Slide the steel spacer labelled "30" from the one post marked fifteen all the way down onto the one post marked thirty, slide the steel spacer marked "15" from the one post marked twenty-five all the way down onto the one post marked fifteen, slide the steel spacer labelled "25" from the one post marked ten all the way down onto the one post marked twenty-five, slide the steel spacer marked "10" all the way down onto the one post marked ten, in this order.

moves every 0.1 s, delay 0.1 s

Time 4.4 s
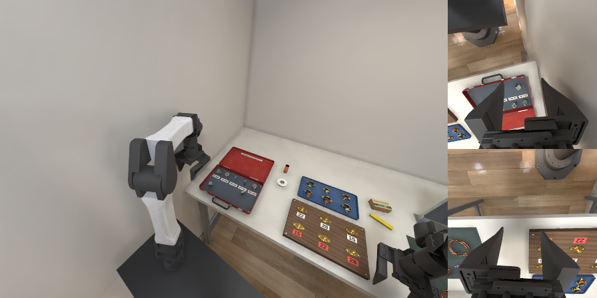C539 R626661278500600500420500560075 L458633371499600500419499559075

hold
L505502501
L512504502500499500495
L525508505501499499500
L538513507501498498495
L549517509501498498500
L556519509502497498496
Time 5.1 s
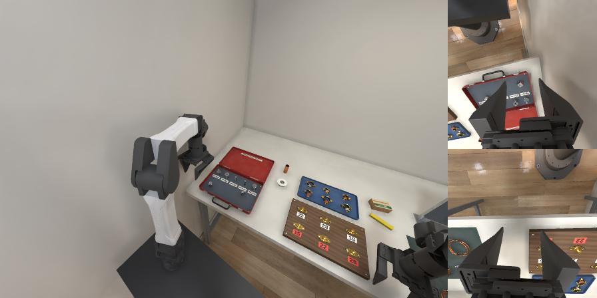C539 R626661278500600500420500560075 L465635372500600501419500558065

L560519510502497498500
L563518510502497498496
L564518510502497498500
L563519509502497498496
L563520509502497498500
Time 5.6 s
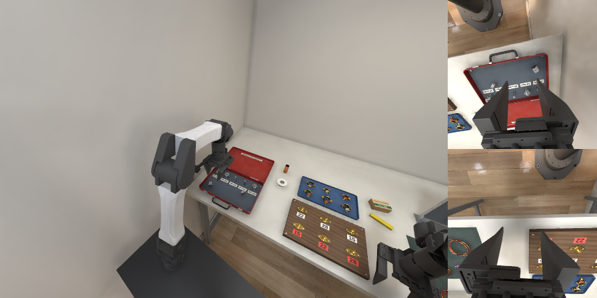C539 R626661278500600500420500560075 L490643377503600504416501555057

L562519509502497498495
L563519510502497498500
L564520510502497498496
L563521509502497498500
L561521508501497498500
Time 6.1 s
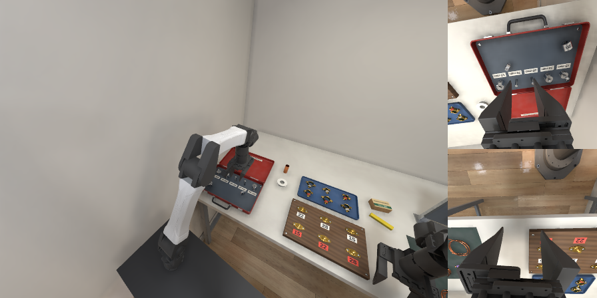C539 R626661278500600500420500560075 L517651381506600507414502551044

L554523506501497498500
L543525505
L529525502500498500500
L517521501500499500497
L509515500
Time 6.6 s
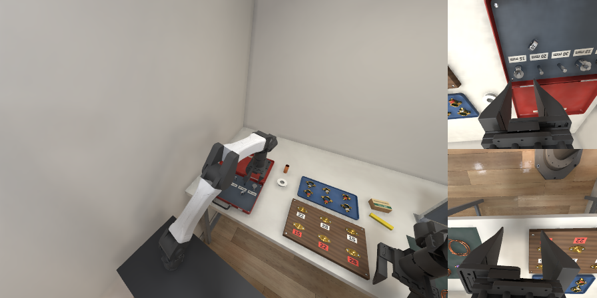C539 R626661278500600500420500560075 L539661384509599509412504547043

L505508501
hold
hold
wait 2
L501509500
L501515501499500500500
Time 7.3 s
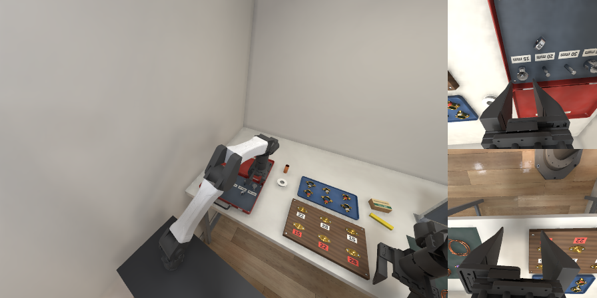C539 R626661278500600500420500560075 L540664384509599509412504547041

L500524500
L500527499498501500500
L499524499
L499518500498501500500
L499512500
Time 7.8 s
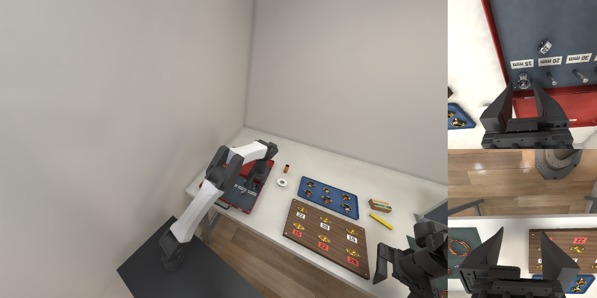C539 R626661278500600500420500560075 L540672385510599508412505548041

hold
hold
hold
L498504500499500500495
hold
L499504500499500501495
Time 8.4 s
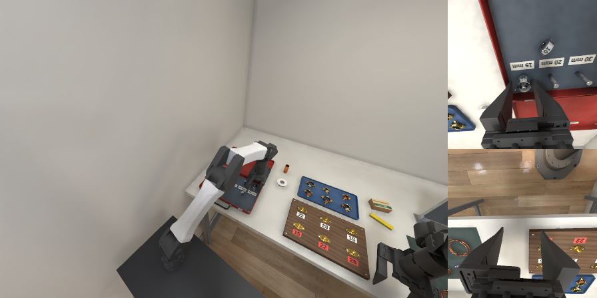C539 R626661278500600500420500560075 L540673385510599508412505548036

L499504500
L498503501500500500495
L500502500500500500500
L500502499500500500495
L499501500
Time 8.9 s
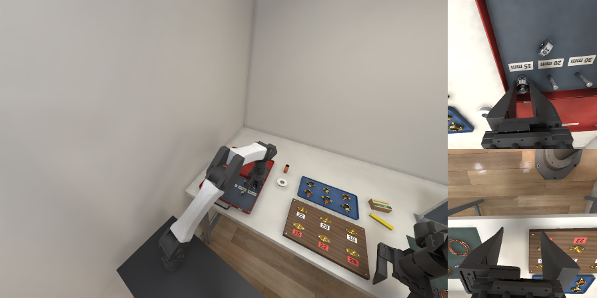C539 R626661278500600500420500560075 L540674385510599507412505548026

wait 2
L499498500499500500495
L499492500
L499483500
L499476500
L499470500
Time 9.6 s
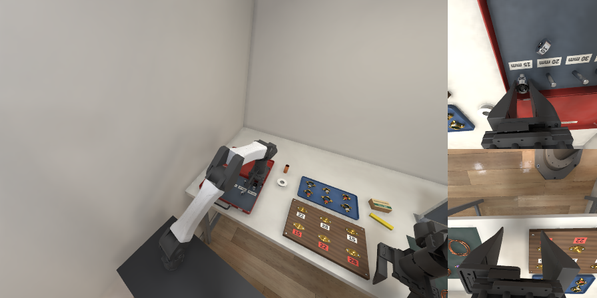C539 R626661278500600500420500560075 L540670385509599507412505548025

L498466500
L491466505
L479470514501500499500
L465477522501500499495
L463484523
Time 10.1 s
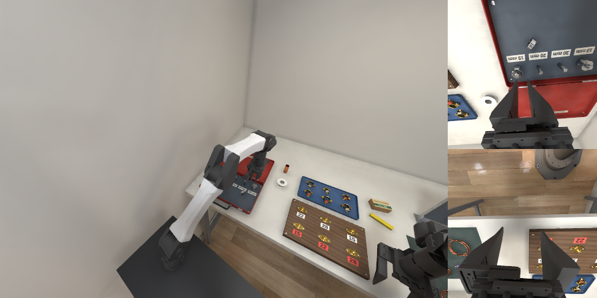C539 R626661278500600500420500561075 L535660387509599507412505548020

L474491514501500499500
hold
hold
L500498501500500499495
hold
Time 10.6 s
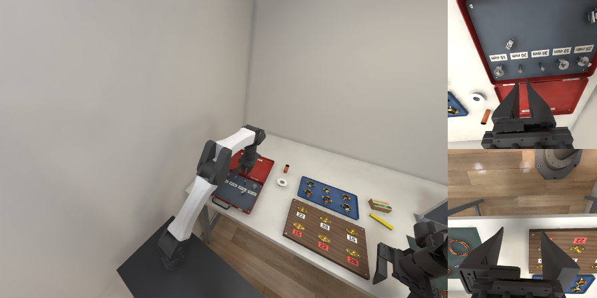C539 R626661278500600500420500560075 L527657392509599508412505547010

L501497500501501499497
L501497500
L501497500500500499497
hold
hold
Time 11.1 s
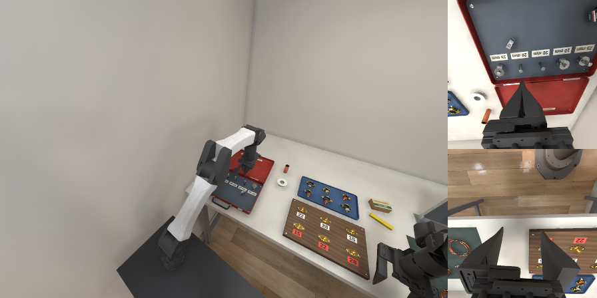C539 R626661278500600500420500560075 L527657392510599508412505547000

hold
L500500500500500500500
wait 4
L505501497500500500540
L512502493500500500540
L521505489499500500530
R500500500 L529508485
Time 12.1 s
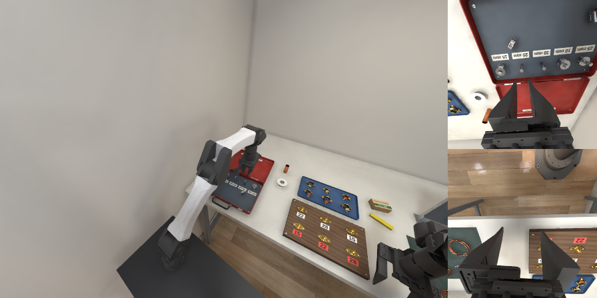C539 R626661278500600500420500560075 L528657391510599508412505547035

L529513484
L525516485
L517516490
L510514495
hold
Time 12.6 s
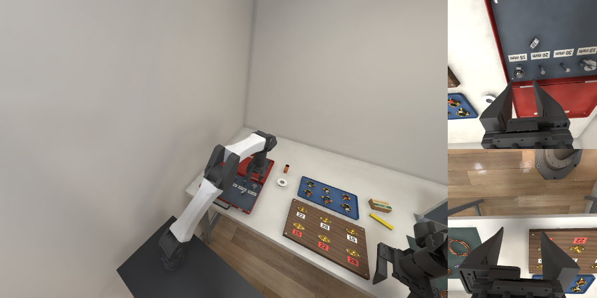C539 R626661278500600500420500561075 L539662385510599507412506548042

hold
L500505499
hold
L500505499
L500510499
L500516499
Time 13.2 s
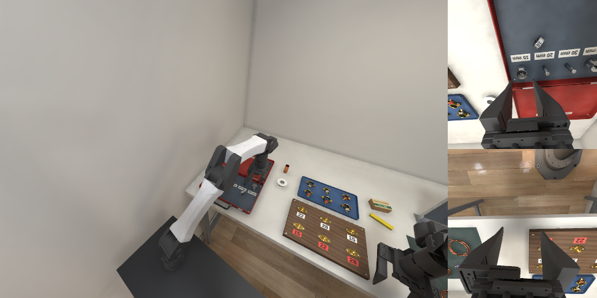C539 R626661278500600500420500560075 L540663385511599507412506548042

L500523499
L500526499
L500524499
L501519499
L501512499
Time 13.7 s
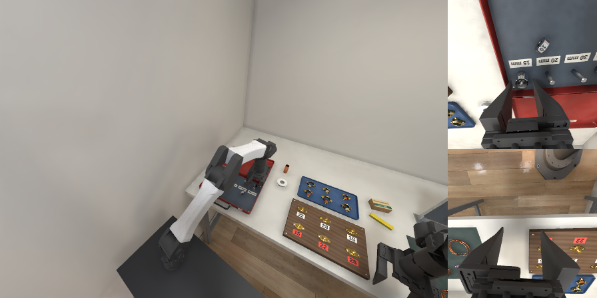C539 R626661278500600500420500560075 L540672385511599507412506548042

hold
hold
L499505498
hold
hold
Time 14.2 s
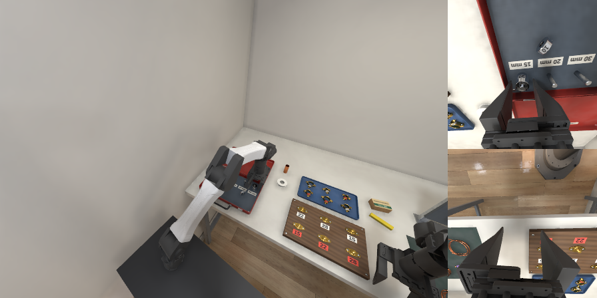C539 R626661278500600500420500560075 L541673385511599507412506548042

L500503499500500501495
hold
L500502499500500501495
hold
L500502499500500501495
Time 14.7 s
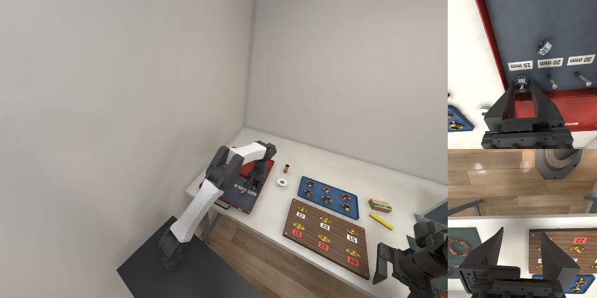C539 R626661278500600500420500560075 L540674385510599507412506548032

hold
L501502499499500500495
hold
L501501499
L500496499
L501489498500500500495
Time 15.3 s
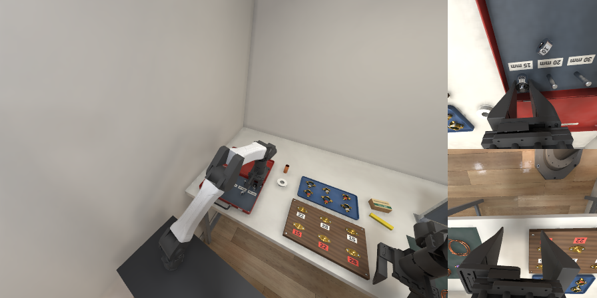C539 R626661278500600500420500560075 L540673385510599507412506548025

L501481498
L499473499
L500465499
L497461500
L485463507
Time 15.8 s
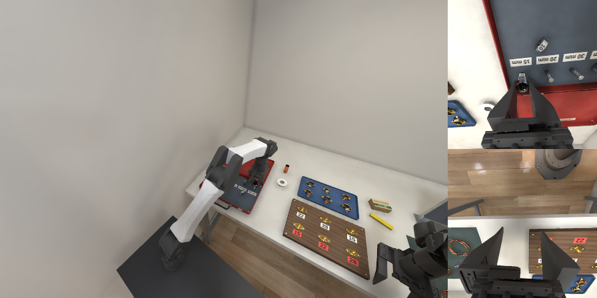C539 R626661278500600500420500560075 L540667385510599506412506548025

L470471514
L457480524501500499500
L452486529502499498500
L456491527
L464494523
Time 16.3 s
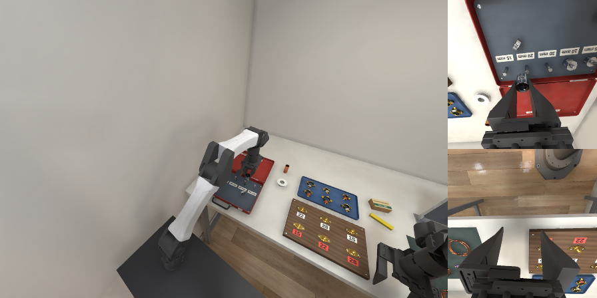C539 R626661278500600500420500560075 L528658392510599507412506547025

L475499517
L483502513
L490505508
L495506505
L498507502
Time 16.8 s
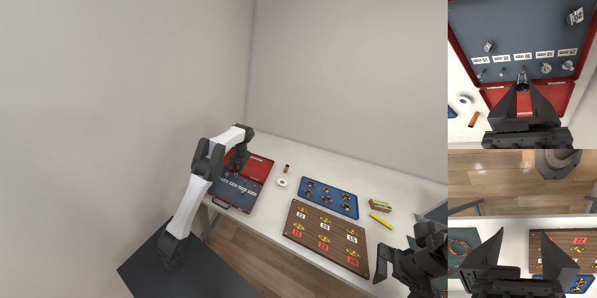C539 R626661278500600500420500560075 L517660399510599507412506547025

L500505501
L500501501
L499498502
hold
hold
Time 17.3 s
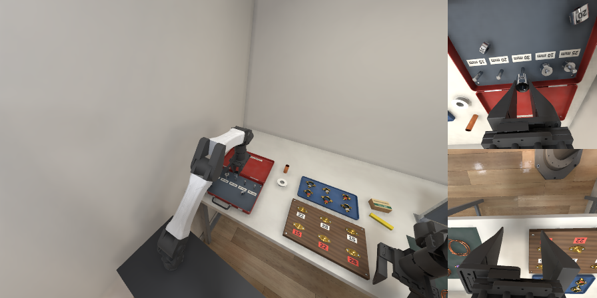C539 R626661278500600500420500560075 L516663399510599507412506547025

hold
L499496501
L499497502
L499498502
L500498502
L500499501
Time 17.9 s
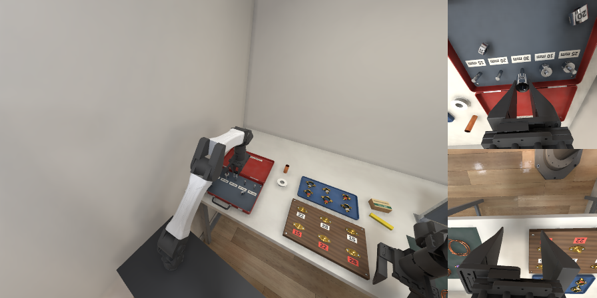C539 R626661278500600500420500560075 L516663399510599507412506547025

L500501500
L500502500
L500502500
L500502500
L499503500
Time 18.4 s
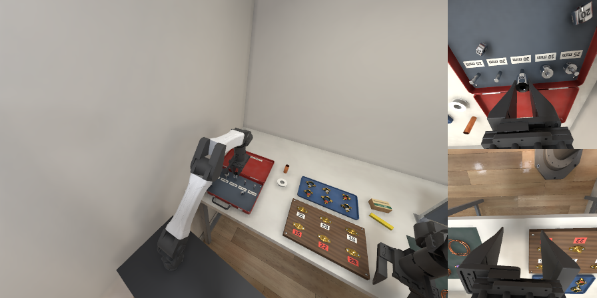C539 R626661278500600500420500560075 L516665399511599508412506547025

hold
hold
hold
L500504500
L500511501
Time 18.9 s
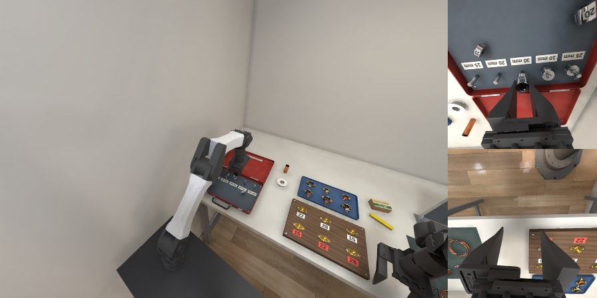C539 R626661278500600500420500560075 L516667399511599508412506547025

L499514501
L500515501
L500515501
L500514501
hold
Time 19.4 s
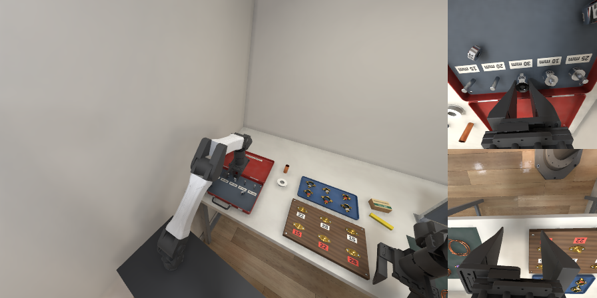C539 R626661278500600500420500560075 L516672399511599508412506547025

hold
L500507500
L500510500
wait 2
L499508500500500499518
L499507500
L500507500
hold
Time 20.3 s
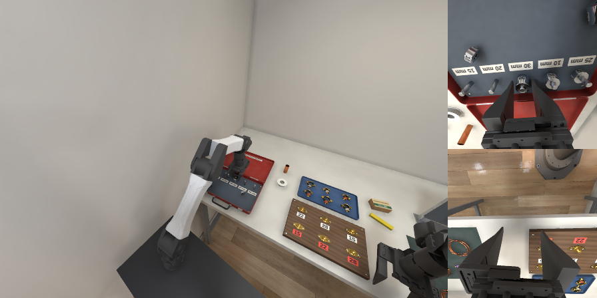C539 R626661278500600500420500560075 L516674399512599508412506547042

hold
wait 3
L499497500
L499489500
L494477503
L487468509500500500500
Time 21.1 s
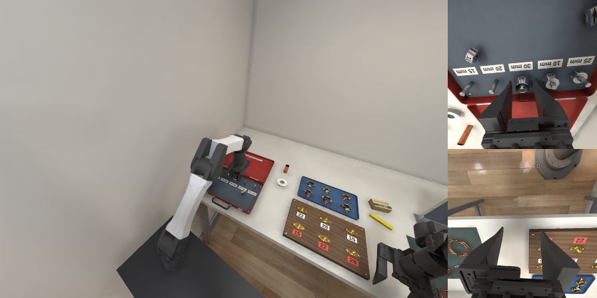C539 R626661278500600500420500560075 L515672399511599507412506547043

L473470518
L461478524502500499500
L453486528503500499500
L452492528
L460500524
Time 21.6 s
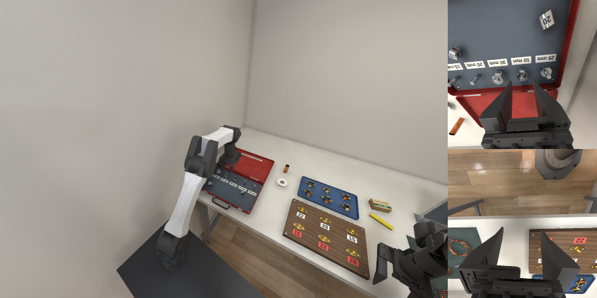C539 R626661278500600500420500560075 L501665407511599508412506547043

L471511518501500500500
L481524510
L490531505
L495529501
L498523499
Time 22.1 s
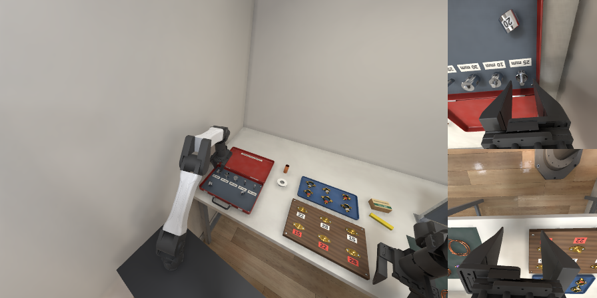C539 R626661278500600500420500560075 L491671413511599510412505547043

L500515499
hold
hold
hold
L499504498499500500495
hold
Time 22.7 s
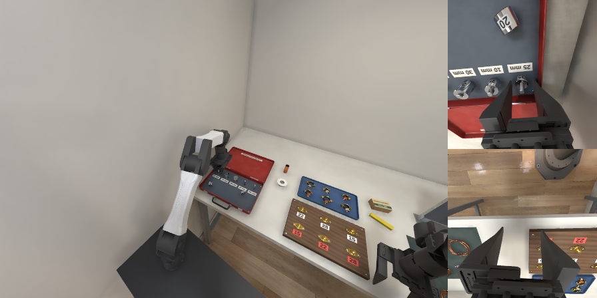C539 R626661278500600500420500560075 L491675413510599510412504547043

hold
L500503499500500500495
hold
L498502500500500500495
L499501500
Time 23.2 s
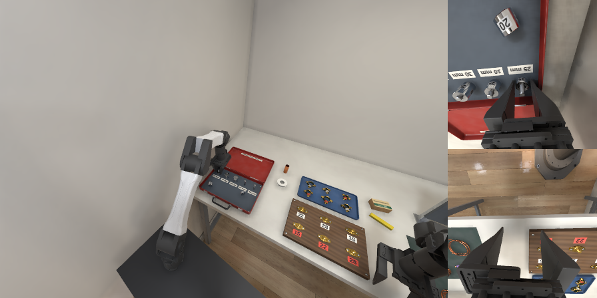C539 R626661278500600500420500560075 L491675413510599510412504547028

L500500500500500500495
hold
L500500501500500500495
hold
L499499501
L499498501
L500493501
L501485500
L500477501
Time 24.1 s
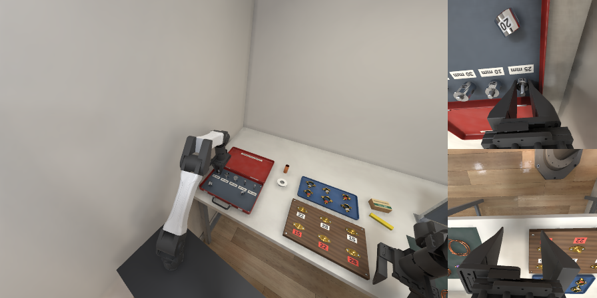C539 R626661278500600500420500560075 L491675413511599509412505547024

L500469501
L502462500
L506460497501500500500
L521467489
L538477480
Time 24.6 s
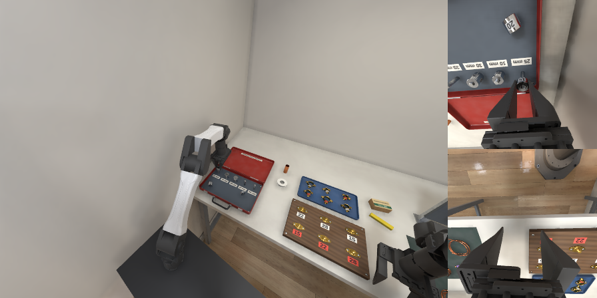C539 R626661278500600500420500560075 L492664412510599509412505547024

L552486474
L556492470500500500500
L556495468499500500500
L556494468
L555494469
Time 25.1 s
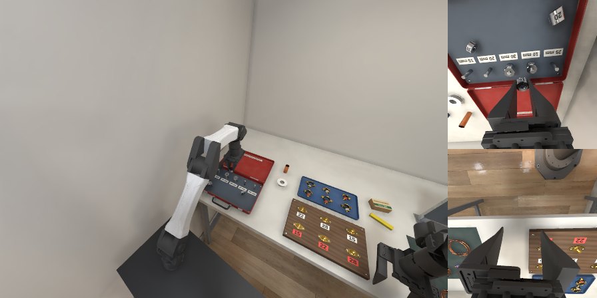C539 R626661278500600500422500562075 L512660402510599508412505547024

L555495470500500500500
L549498471
L541502473
L530506477499500501500
L520509482
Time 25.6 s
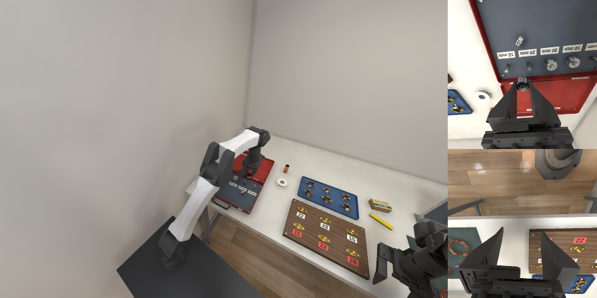C539 R626661278500600500420500560075 L534658389511599508412506547024

L512511488
L507514493
L502512496
L501508500
hold
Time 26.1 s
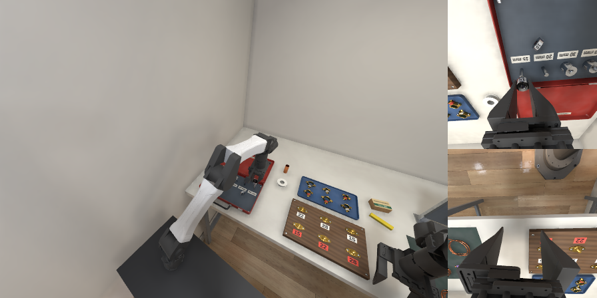C539 R626661278500600500420500560075 L539663384510599507412506548024

L501502500
L500502499
hold
hold
hold
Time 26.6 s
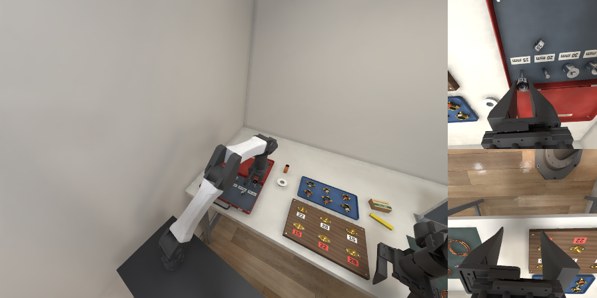C539 R626661278500600500420500560075 L540664384510599507412506548024

L501501500
L501502500
L501504500
L501506500
L501507500
L501508500
L501509500
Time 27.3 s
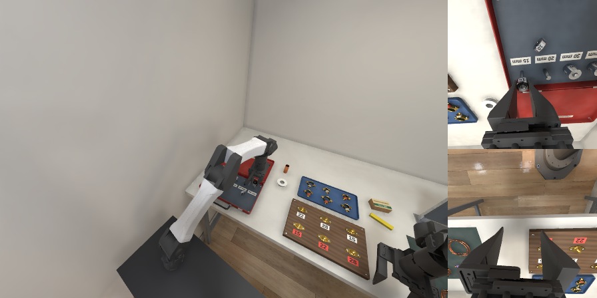C539 R626661278500600500420500560075 L540666384510599507412506548024

L501510499
L500508500
L500506501
hold
hold
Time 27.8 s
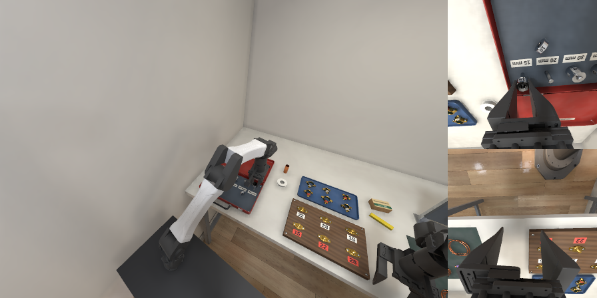C539 R626661278500600500420500560075 L540669384511599507412506548024

L500510500
L500518500
L500522500
L500521500
L500517500
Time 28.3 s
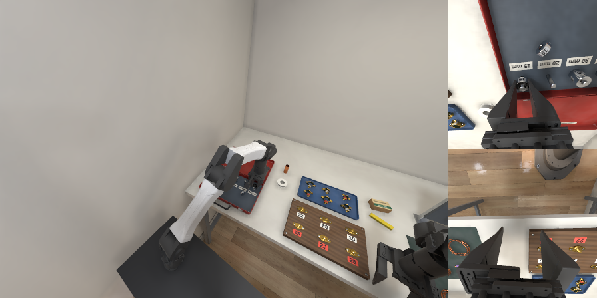C539 R626661278500600500420500560075 L540674384510599507412506547024

L501514499
L500510500
hold
hold
L500508499500500500518
L500506500
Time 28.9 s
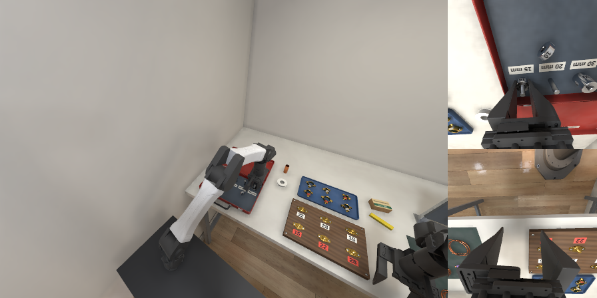C539 R626661278500600500420500560075 L540676385511599508412506547036

hold
hold
L499505500
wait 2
L499497500
L498486501
L495472504
L490463508501500501500
